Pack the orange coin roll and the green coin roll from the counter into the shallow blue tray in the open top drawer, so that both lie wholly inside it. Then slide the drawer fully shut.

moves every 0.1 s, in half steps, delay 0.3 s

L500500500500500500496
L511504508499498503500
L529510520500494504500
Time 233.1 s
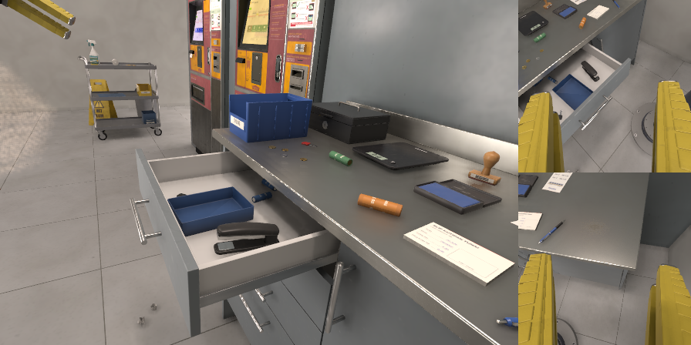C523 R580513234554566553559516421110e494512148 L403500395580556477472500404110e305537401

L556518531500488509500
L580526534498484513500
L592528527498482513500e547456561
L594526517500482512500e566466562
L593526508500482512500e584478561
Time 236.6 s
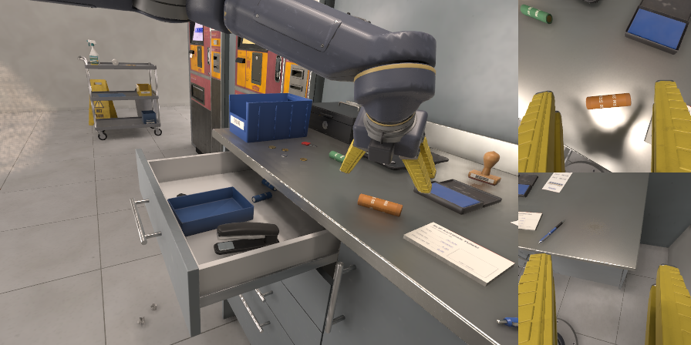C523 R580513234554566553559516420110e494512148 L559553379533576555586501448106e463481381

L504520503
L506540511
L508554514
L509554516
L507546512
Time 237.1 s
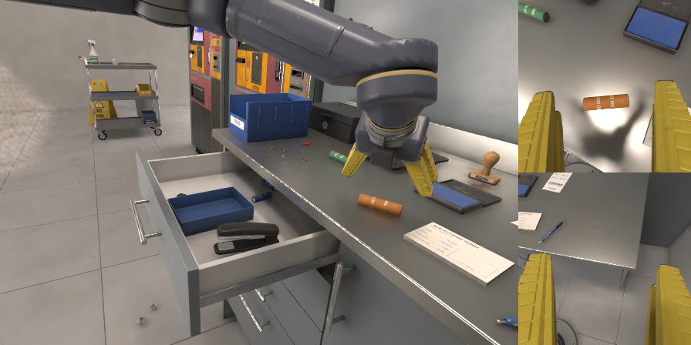C523 R580513234554566553559516421110e494512148 L559556380533576555585500448106e464483380

L505534509502500499460
L503518505502500499460
L501506502499500498460
L501500502499500498460
L500500500500500500460
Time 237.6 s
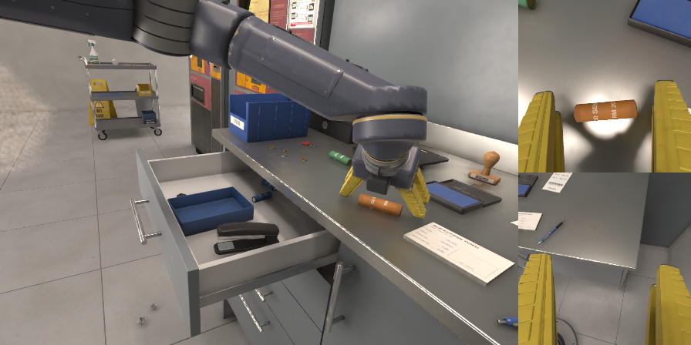C523 R580513234554566553559516421110e494512148 L561567383533576556585500448106e465493377

L500500500500500500460
L500500500500500500490
L500500500500500500490
L500500500500500500490
hold
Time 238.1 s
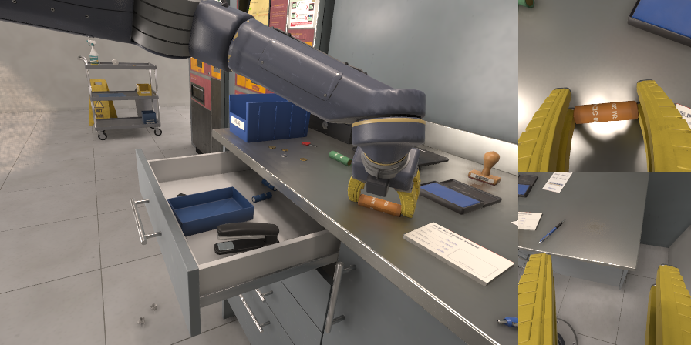C523 R580513234554566553559516421110e494512148 L561568383534576555585500448076e464494377

hold
L498476501500496500500
L489454506500492500500
L459446520500482500500
L426458536498474501500
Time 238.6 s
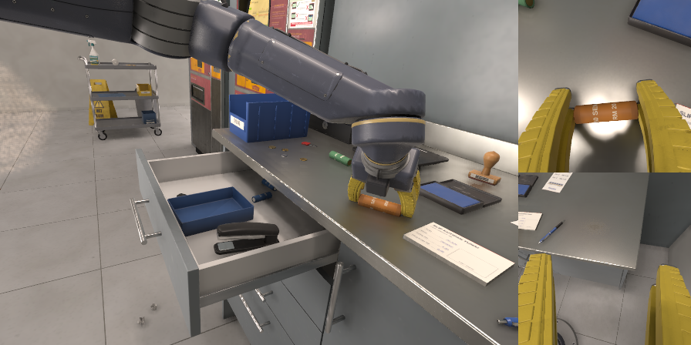C523 R580513234554566553559516421110e494512148 L561568383534576555586500448076e464494377

L406476549498472501500e467440561
L399494553498472501500e463448561
L396502552499472503500e457464560
L394504553497472504500e454476562
L396504552498474501500e450478559
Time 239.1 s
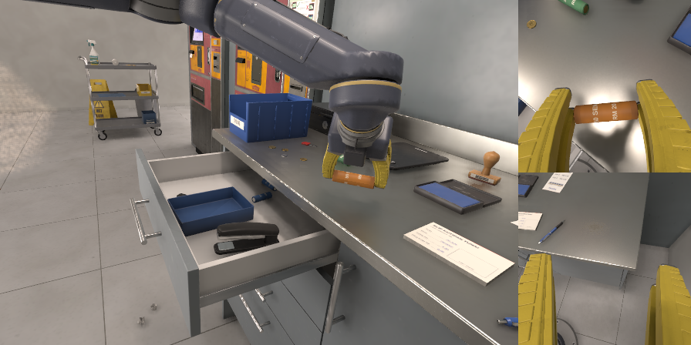C523 R580513234554566553559516421110e494512148 L545558391524576560594499465076e460481387

L396504552498474501500
L396504552498472501500
L394502553498472501500
L396502552499474503500
L394504553499474503500
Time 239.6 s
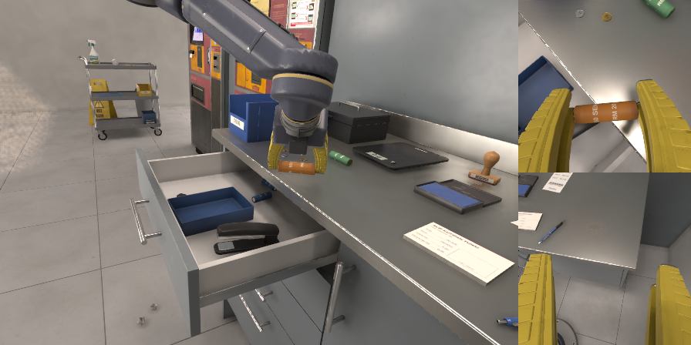C523 R580513234554566553559516421110e494512148 L521559404511577563599499485076e447474403

L396506552498472501500
L396506552498472501500
L400516550498472501500
L403532548498468501500
L416556541498466501500
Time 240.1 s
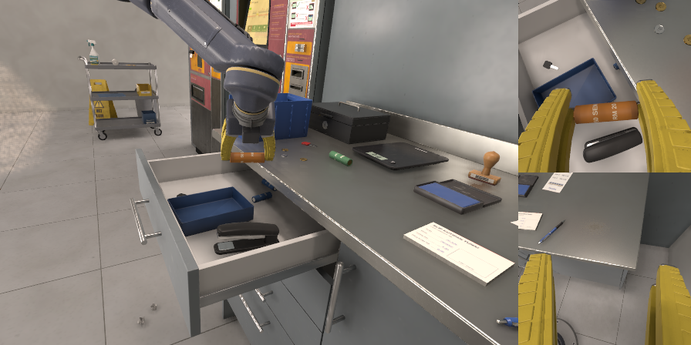C523 R580513234554566553559516421110e494512148 L491560419494578563599499511076e431471417

L431576533498466501500
L456586519498470501500
L476586511498476501500
L490566503500482500500
L497544499500490500500
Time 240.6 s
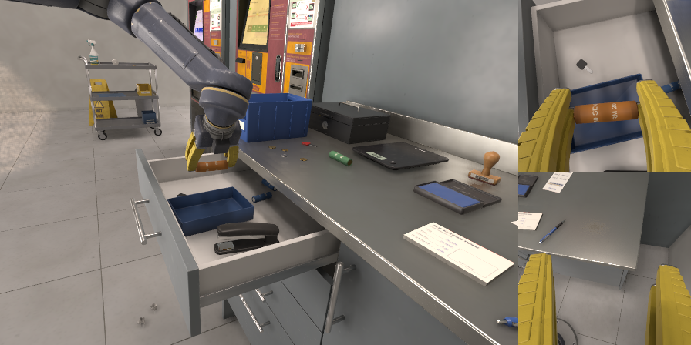C523 R580513234554566553559516421110e494512148 L469573430476579557592500540076e417479426

L502520499
hold
hold
hold
L500512500
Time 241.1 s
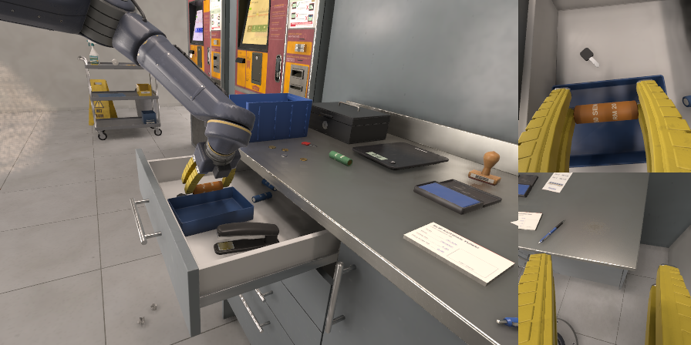C523 R580513234554566553559516421110e494512148 L467586431469579554587500550076e419492425

L500528500
L500540500
L501544502
L503544501
L501542502
